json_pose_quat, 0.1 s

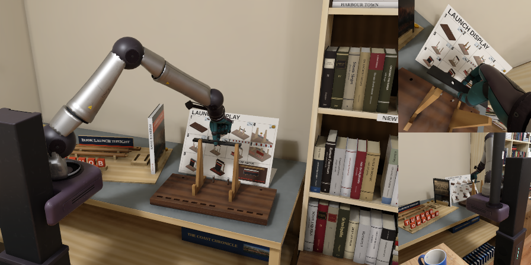R 562 -350 221, 0 1 -100, 100 6 0, 10, tips 15 29 124, 15 62 125, 6 45 63, -10 43 56, -22 42 51. Base. Camera -788 -826 802, 86 35 -36, 38 -93 -1
{"arm": {"position": [0.562, -0.350, 0.221], "rotation": [0.001, -0.685, -0.729, -0.003], "gripper": 0.010, "thumb": [0.015, 0.029, 0.124], "index": [0.015, 0.062, 0.125], "middle": [0.006, 0.045, 0.063], "ring": [-0.010, 0.043, 0.056], "little": [-0.022, 0.042, 0.051]}, "base": [0.000, 0.000, 0.000]}

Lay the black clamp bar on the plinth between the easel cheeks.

{"arm": {"position": [0.563, -0.368, 0.155], "rotation": [0.001, -0.688, -0.726, -0.003], "gripper": 0.000, "thumb": [0.017, 0.048, 0.118], "index": [0.018, 0.044, 0.119], "middle": [0.006, 0.044, 0.063], "ring": [-0.010, 0.043, 0.055], "little": [-0.021, 0.042, 0.051]}}
